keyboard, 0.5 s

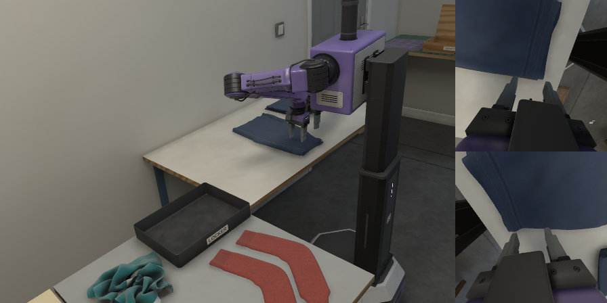R 332 817 1780, -3 100 -1, -57 -1 82, 54. L 242 808 1637, -1 100 6, 70 5 -71, 54. Base. Camera 900, -5 46 89, 100 10 0

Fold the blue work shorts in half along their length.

R> d13 f3 s26 k1 q6
